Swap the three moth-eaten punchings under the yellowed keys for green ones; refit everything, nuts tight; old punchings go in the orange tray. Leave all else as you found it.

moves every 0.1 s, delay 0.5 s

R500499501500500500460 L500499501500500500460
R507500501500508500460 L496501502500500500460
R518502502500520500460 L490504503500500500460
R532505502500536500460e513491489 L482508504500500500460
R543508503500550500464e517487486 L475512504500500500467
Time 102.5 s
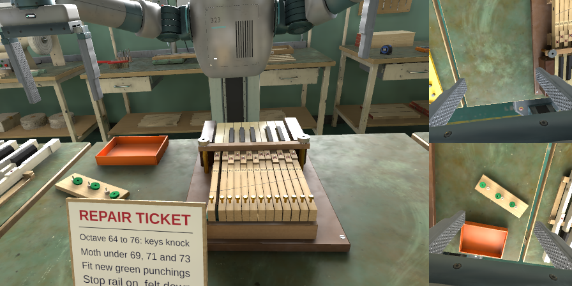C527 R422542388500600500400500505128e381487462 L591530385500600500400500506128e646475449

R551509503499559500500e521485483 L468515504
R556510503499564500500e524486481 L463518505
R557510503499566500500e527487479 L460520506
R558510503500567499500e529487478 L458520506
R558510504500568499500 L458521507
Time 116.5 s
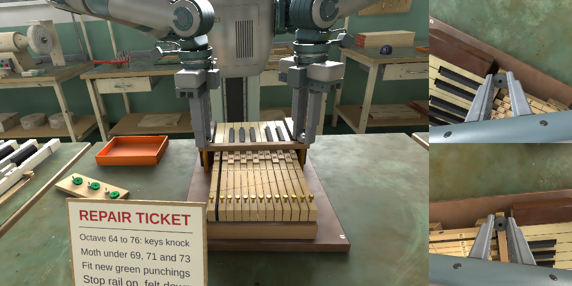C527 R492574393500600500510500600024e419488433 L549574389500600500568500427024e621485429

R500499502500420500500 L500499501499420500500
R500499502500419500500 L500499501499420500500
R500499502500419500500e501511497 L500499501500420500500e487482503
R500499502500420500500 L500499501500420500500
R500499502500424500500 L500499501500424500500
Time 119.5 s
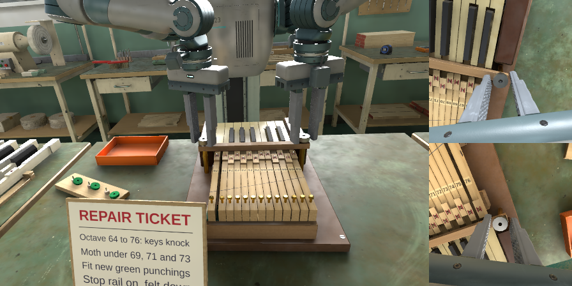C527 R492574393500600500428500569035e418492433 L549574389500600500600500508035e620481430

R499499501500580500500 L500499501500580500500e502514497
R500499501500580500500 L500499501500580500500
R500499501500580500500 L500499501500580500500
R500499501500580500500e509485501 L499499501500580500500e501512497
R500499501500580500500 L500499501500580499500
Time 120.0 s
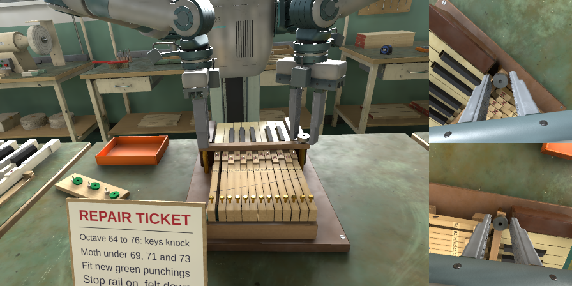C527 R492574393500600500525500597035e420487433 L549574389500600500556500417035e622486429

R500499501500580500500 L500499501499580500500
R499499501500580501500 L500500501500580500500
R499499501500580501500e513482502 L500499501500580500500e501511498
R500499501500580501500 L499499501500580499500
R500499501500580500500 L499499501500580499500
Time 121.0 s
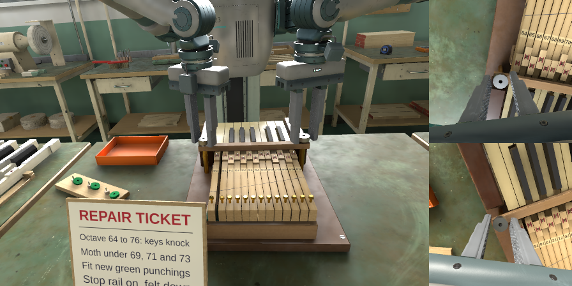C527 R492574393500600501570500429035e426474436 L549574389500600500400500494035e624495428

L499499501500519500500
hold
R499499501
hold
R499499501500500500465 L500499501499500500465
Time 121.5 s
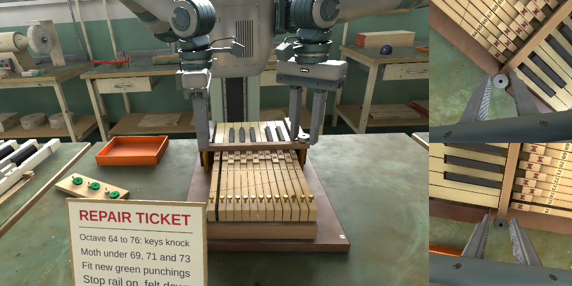C527 R492574393500600500485500401035e432466438 L549574389500600500436500577035e625497427

hold
hold
hold
R500499502500499500500
R500499502500483500500 L500499501500483500500
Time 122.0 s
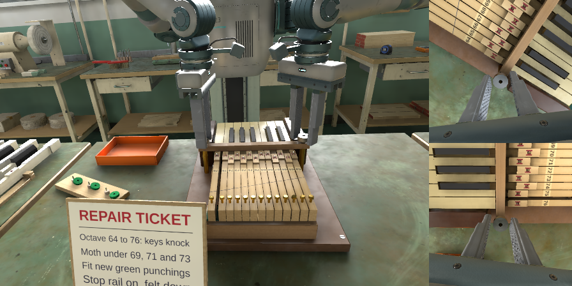C527 R492574393500600500479500402026e433465438 L549574389500600500440500580035e625498427

R500499502500460500500 L500499501500460500500
R499498502500439500500 L500499501500439500500e497494500
R499498502500427500500 L500499501500428500500
R499498502500422500500 L500499501500423500500
R499498501500421500500 L500499502500421500500e496491500
R499498501500420500500 L500499502500420500500
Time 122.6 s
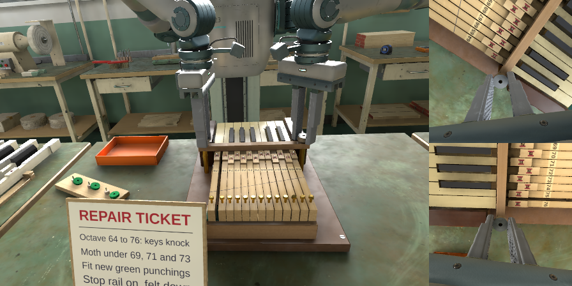C527 R492574393500600500492500400025e432466438 L549574389500600500430500572025e625498427

R500498501500420500500 L500499502500420500500
R500498501500420500500e491521495 L500499502500420500500
R500498501501420500500 L500499502500420500500e495491500
R500498501500420500500 L500499502499420501500
R500498501500420500500 L500499501499420501500
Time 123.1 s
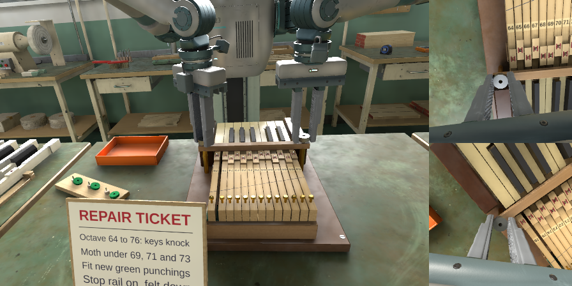C527 R492574393500600500579500439025e426475436 L549574389500600500402500481025e624494428

R500498501500420500500 L499499501499420501500e496490501
R500498501500420500500 L499499501499420501500
R500498501500420500500e496516497 L499499501499419500500
R500498501500420500500 L499499501499419500500
R500498501500420500500 L500499501499420500500e493488501
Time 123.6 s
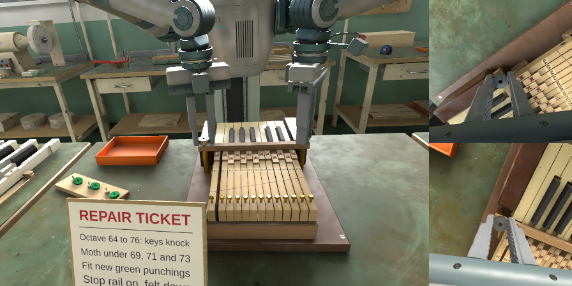C527 R492574393500600500592500539025e422482434 L549574389500600500468500405025e623490428

R500498501500420500500 L500499501499420501500
R500498501500420500500 L500499501499420500500
R500498501500420500500e498513497 L500499501499420500500e492486501
R500498502500420500500 L500499501500420500500
R500498502500420500500 L500499501500420500500
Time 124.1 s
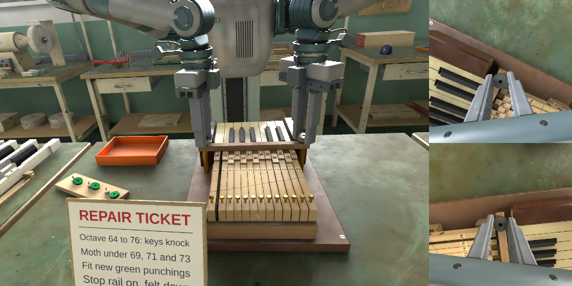C527 R492574393500600500512500599025e419488433 L549574389501600500567500426025e621486429

R500498502500420500500 L500499501500420500500e490485502
R500498502500420500500 L500499501499420500500
R500498502500420500500e500510498 L500499501499420500500
R500498502500419500500 L500499501499420500500
R500498502500419500500 L500499501500419500500
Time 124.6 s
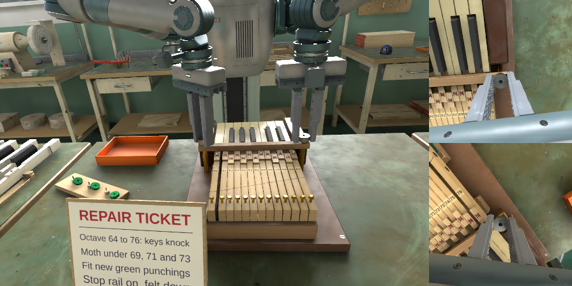C527 R492574393500600500420500559025e418493433 L549574389500600500598500521025e619480430

R499498502500430501500 L500499501500430500500
R499498502500453501500 L500499501500452500500
R499499502500475500500
hold
hold
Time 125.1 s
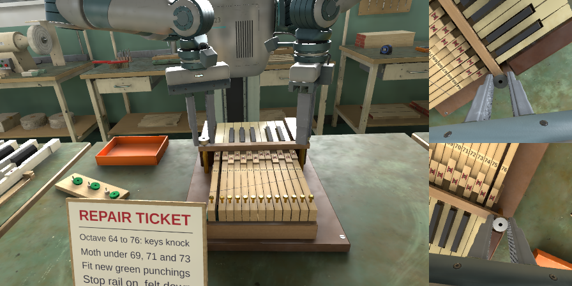C527 R492574393500600500409500459025e417497432 L549574389500600500530500595025e616473431

hold
hold
R499499502500500501510 L500499501499500500510
hold
hold
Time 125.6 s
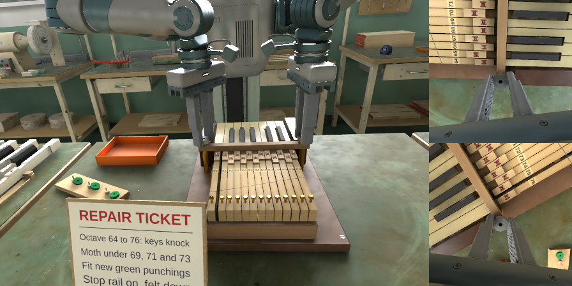C527 R492574393501600500433500426025e417499432 L549574389500600500489500599025e614471432

R500499501
R500499500500511500500 L500499501500510500500
R500499501500533500500e502495500 L500499501500532500500e502509497
R500499501500555500500 L500499502500555500500
R500499501500570500500 L500499501500570500500
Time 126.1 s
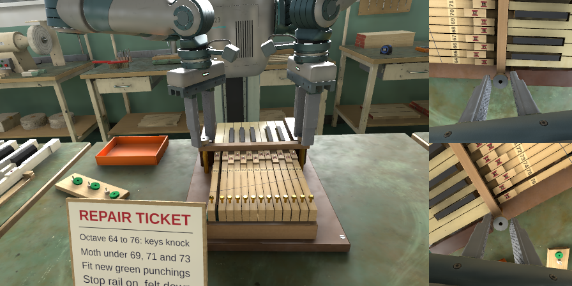C527 R492574393500600500434500425035e417499432 L549574389500600499489501599035e614471432

R500499501500577500500e503492500 L500499501500577500500
R500499501500579500500 L500499501500579499500
R500499501499580500500 L500499501500579499500
R500499501499580500500e504490501 L500499501500580499500e505518495
R500499501499580500500 L500499501500580500500
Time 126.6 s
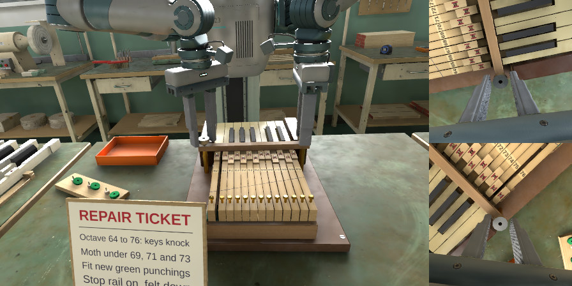C527 R492574393500600500408500461035e417497432 L549574389500600500532500595035e616474431

R500499501500580500500 L500499501500580500500
R500498501500580499500e504489501 L500499501500580500500e504516496
R500499501500580499500 L500499501500580500500
R500499501500580500500 L500499501500580500500
R500499502500580500500 L500499501500580500500e503514497
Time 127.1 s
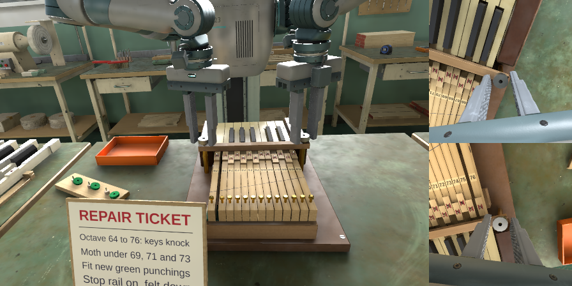C527 R492574393499600500420500560035e418493433 L549574389500600500598500520035e619481430

R500499501500580500500e507486501 L500499501500580500500
R500499501499580500500 L500499501500580499500
R500498501499580500500 L500499501500580499500
R500499502500580500500 L500499501500580500500
R500499501500580500500 L500499501500580500500e501513497
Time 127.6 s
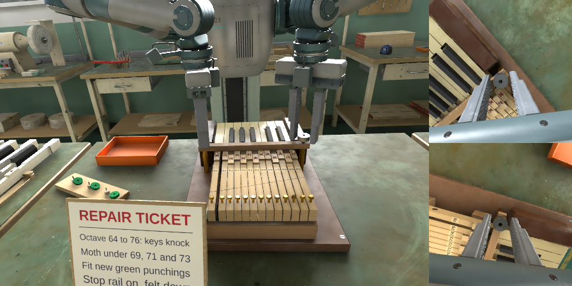C527 R492574393500600501513500599035e420488433 L549574389500600500566500425035e622486429

R500499501500580500500 L500499501500580500500
R500499501500580500500e511483502 L500499501500580500500
R499499501500580500500 L500499502500580499500
R499499501500580500500 L499499501500580499500e500509498
R500499501500580501500 L499499501500580499500
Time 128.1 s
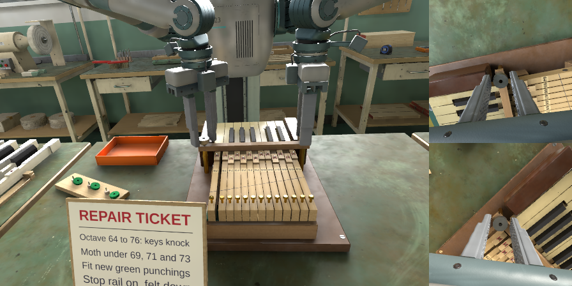C527 R492574393500600500592500538035e422482434 L549574389500600500467500406035e623491428

R500499501500580501500 L499499501500580500500
R500499501500580501500 L500499501500580500500e500510498
R500499501500580500500e518478504 L500499501500580500500
R500499502500575500500 L500499501500575499500
R499498501499555500500 L500499501500555499500
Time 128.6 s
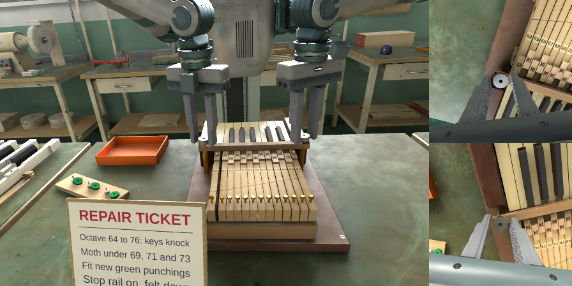C527 R492574393500600500579500438035e425475436 L549574389500600499402500482035e624494428

hold
hold
hold
hold
hold
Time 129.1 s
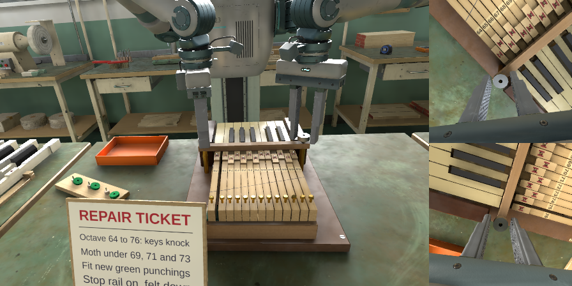C527 R492574393500600500491500400035e431466438 L549574389500600500431500573035e625497427

R500499502500500500465 L500499502500500500465
hold
hold
hold
R500500502500495500500 L500499501500495500500
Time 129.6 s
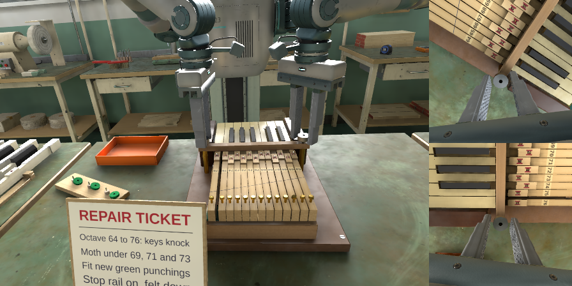C527 R492574393500600500479500402035e432465438 L549574389500600500440500580035e624498427

R500500502500474500500 L500499501500474500500
R500500502500452500500 L500499501500451501500e498496500
R500500502501433500500 L500499501500433501500
R500500502501425500500 L500499501499425501500
R500500502501421500500 L500499501500422500500e497493500
R500500502501420500500 L500499501500421500500
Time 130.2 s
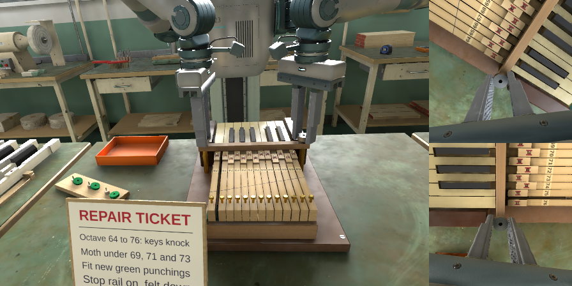C527 R492574393500600500481500402025e432466438 L549574389500600500439500579025e624498427

R500500502501419500500 L500499501500420501500
R500500502501419500500 L500499501500420501500e496492500
R500500502501419500500 L500499501500420501500
R500500502501419500500e493521495 L500499501499420501500
R500499502501419500500 L500499501499420500500
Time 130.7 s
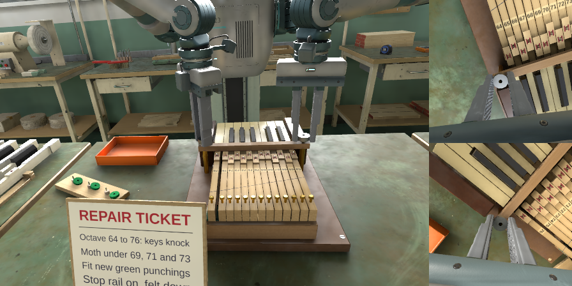C527 R492574393500600500562500422025e426474436 L549574389500600500400500504025e624495428

R500499502501419500500 L500499501499420500500e496490501
R500499502500419500500 L500499501499420500500
R500500502500419500500 L500499501499420500500
R500500502501419500500e496517496 L500499501499420500500e494489501
R500500502501419500500 L500499501499419500500
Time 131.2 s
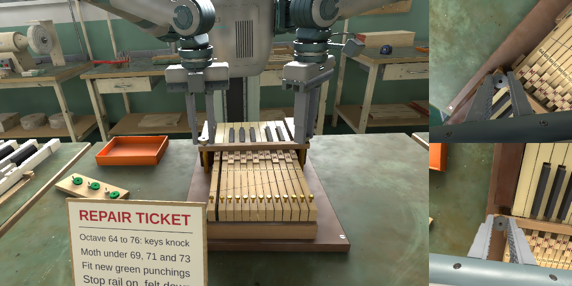C527 R492574393500600500599500516025e422481434 L549574389500600500447500415025e623491428

R500499502501419500500 L500499501499419500500
R500499502501419500500 L500499501499420500500e494486502
R500499502501419500500 L500499501499420500500
R500500502501419500500e499514497 L500499501499420500500
R500500502501420500500 L500499501500420500500
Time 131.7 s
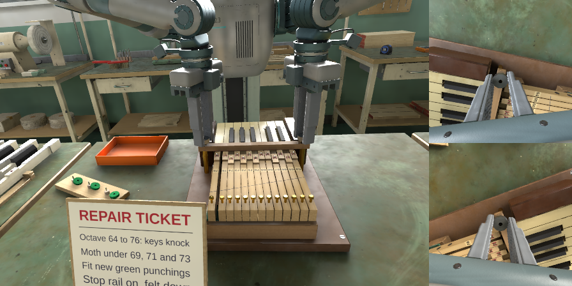C527 R492574393500600500535500594025e420487433 L549574389500600500547500412025e622487429

R500500502501420500500 L500499501500420500500e490484502
R500500502501420500500 L500499501500420500500
R500499501501419500500e499512498 L500499501500420500500
R500499501501419500500 L500499501500420500500
R500499501500420500500 L500499502500420500500
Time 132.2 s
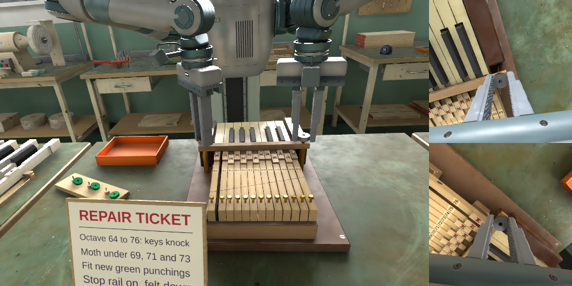C527 R492573393500600500435500576025e418493433 L549574389500600500600500498025e620481430

R500500501500421500500 L500499502500421500500
R500500501500439500500e501508498 L500499501500438500500
R500500501500462500500 L500499501500461500500
hold
hold
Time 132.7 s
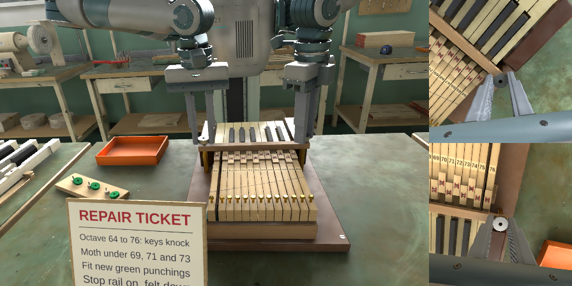C527 R492573393500600500402500481025e417497432 L549574389500600500551500586025e616474431

hold
hold
R500500501500500500510 L500499502500500500510
hold
hold
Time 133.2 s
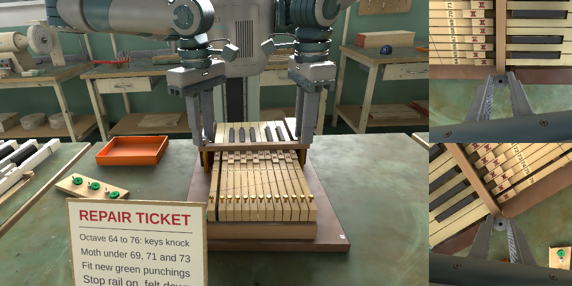C527 R492573393500600500432500426025e417498432 L549574389500600500489500599025e614471432

hold
hold
hold
R500498502500502500500 L500499501500502500500
R500499501500519500500 L500499500500518500500
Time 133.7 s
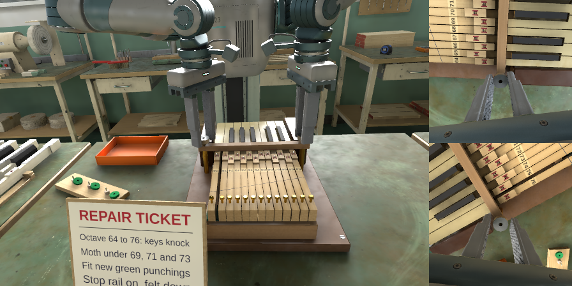C527 R492574393500600500433500426035e417498432 L549574389500600500488500599025e614471432

R500499501500541500500 L500500500500540500500
R500499501500561500500 L500500501500560500500e506516495
R500499501500572500500e503492500 L500499501500571500500
R500499501500576500500 L500499501499575500500
R500499501500578500500 L499499501499577500500
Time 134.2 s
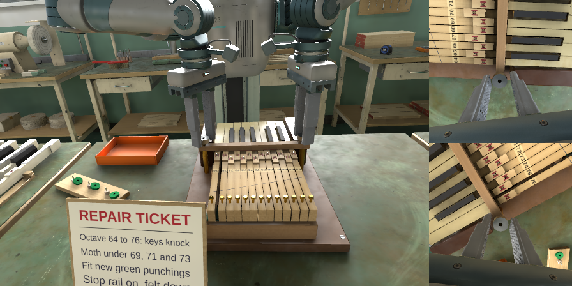C527 R492574393500600500432500426035e417498432 L549574389500600500490500599035e614471432

R499499501500579501500 L500499501499578500500
R500499501500581501500e505490500 L500499501500579500500
R500499501500582500500 L500499501500580500500
R500499502499582500500 L500499501500581499500e503516496
R500499501499583500500e505488501 L500499501500581500500
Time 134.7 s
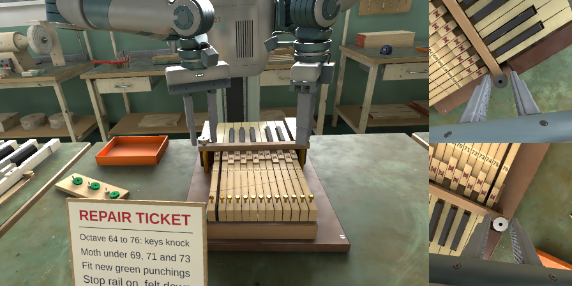C527 R492574393500600500400500498035e418495432 L549574389500600500563500577035e618477430

R500499501500583500500 L500499501500581500500
R500499501500583500500 L500499501500581500500
R500499501500583500500e506487501 L500499501500581500500e503514497
R500499501500583500500 L500500501500581500500
R499499502500583500500 L500499501500581500500
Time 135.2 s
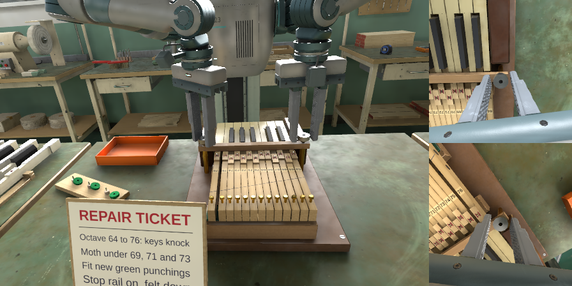C527 R492574393500600500450500586035e419491433 L549574389500600500599500484035e621483429

R500499501499583500500 L500499501499581500500e501513497
R500499502500582500500e507485502 L500499501499582500500
R500499501500582500500 L500499501499582499500
R500499501500582500500 L500499501500582499500
R500499501500583501500e512482502 L499500501500581499500
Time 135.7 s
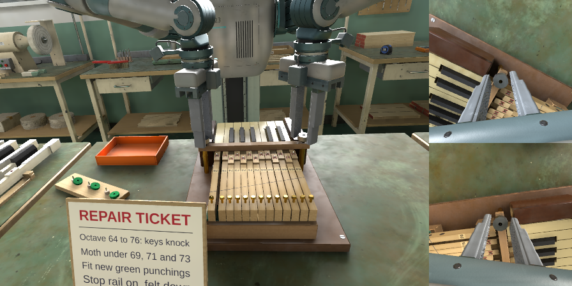C527 R492574393500600501554499584035e420486434 L549574389500600500533500406035e623489429

R499499501500583501500 L499499501500581499500e499511497
R499499501500583501500 L499499501500568500500
R500499501500583500500 L500499501500546500500
R500498501499570500500
R500499501500547500500 L500499501
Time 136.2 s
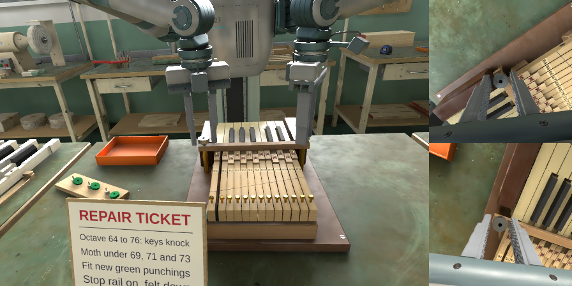C527 R492574393500600500600500492035e423479435 L549574389500600499433500426035e624493428

hold
hold
hold
hold
hold
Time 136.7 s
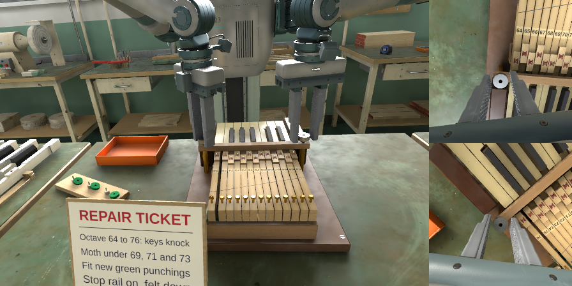C527 R492574393500600500543500410035e427472437 L549574389500600500401500487035e624495428

R499499501500500500465 L500499501500500500464
hold
hold
L500499501
R499499501499487500500 L500499501500487500500
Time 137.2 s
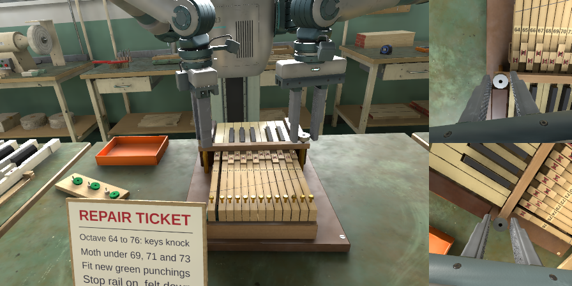C527 R492574393500600501531501405035e428471437 L549574389500600500401500489035e624495428

R499499502499464500500 L500499501500464500500
R499499501500441500500e492516496 L500499501500442500500e496493500
R499499501500427500500 L500499501500428500500
R499499501500420500500 L500499501500422500500
R499499501500418500500 L500499501500420500500e495490500
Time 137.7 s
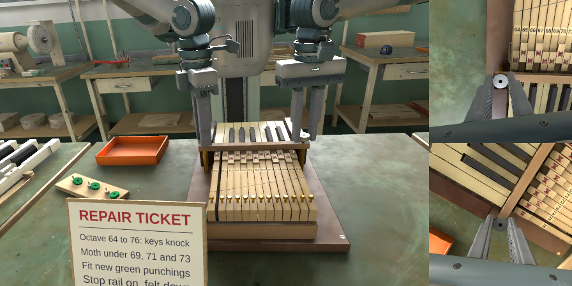C527 R492574393500600501533500405025e428472436 L549574389500600500401500487025e624495428

R499499501500418500500 L500499501499419500500
R500499501500417500500 L500499501499419500500
R500499501500417500500e493519496 L500499501499419500500e495490501
R500499501500417500500 L500499501499419500500
R500499501500417500500 L500499502500418500500
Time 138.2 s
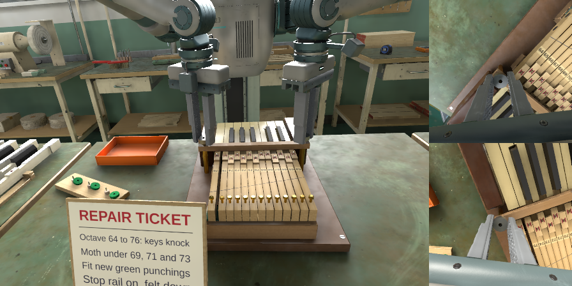C527 R492574393500600501594500465025e424478435 L549574389500600500446500416025e623492428

R500499501500417500500 L500499502499418500500e494488501
R500499501500417500500 L500499502499418500500
R500499501500417500500e497515497 L500499502499419500500e492485502
R500499501500418500500 L500499502500419500500
R500499501500417500500 L500499502500419500500
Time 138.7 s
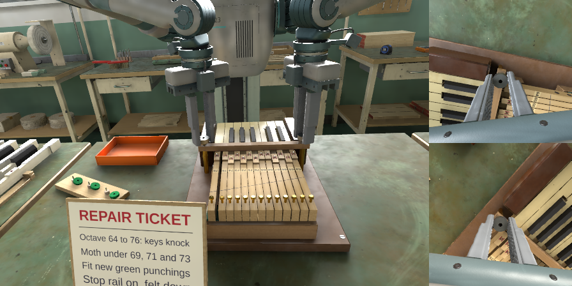C527 R492574393500600500574500567025e421485434 L549574389500600500548500412025e622487428

R500499501500418500500 L500499502500419500500e490486501
R500499502501419500500 L500499501500420500500
R500499502500420500500e500511497 L500498501500421500500
R500499502500421500500 L500497501500422500500
R500498502500421500500 L500496501500423500500
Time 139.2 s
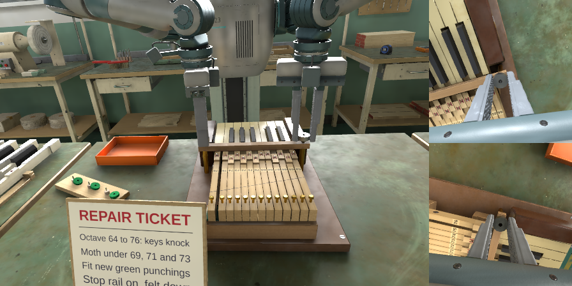C527 R492574393500600500475500597025e418490433 L549574389500600500600500500025e620482429

R500498502500421501500 L499496501500423500500e488481504
R500498502500421501500 L499497501500429500500
R500497502500421501500 L499497502500449500500
R500497502500426500500e501508498 L500498501
R500497502501446500500
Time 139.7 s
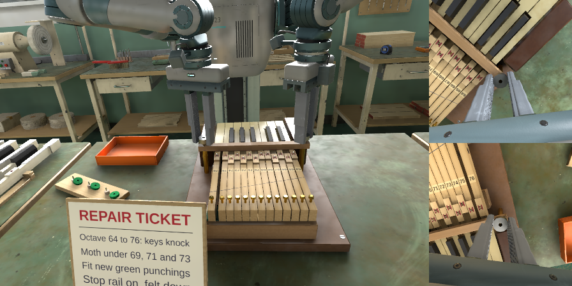C527 R492573393500600500403501526025e417495433 L549573389500600500551500586025e617476431

hold
hold
hold
hold
hold
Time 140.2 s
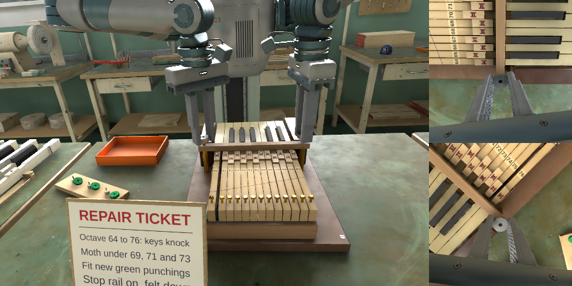C527 R492573393500600500425500434025e417498432 L549573389500600500489500599025e614470432

R500496501 L500496501
R500494502500502500500 L500493502499503500500
R500491507499514500500 L501491508499518500500
R501490515499528500500 L501490515499536500500
R502492522500543500500 L502492522500553500500
R503494527500553500500e495489505 L502494526500564499500
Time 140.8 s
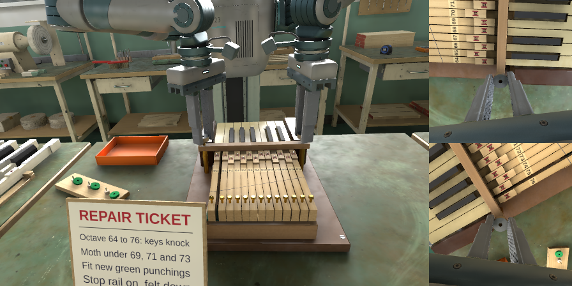C527 R492573393500600500433500426025e417498432 L549573389500600500489500599025e614470432

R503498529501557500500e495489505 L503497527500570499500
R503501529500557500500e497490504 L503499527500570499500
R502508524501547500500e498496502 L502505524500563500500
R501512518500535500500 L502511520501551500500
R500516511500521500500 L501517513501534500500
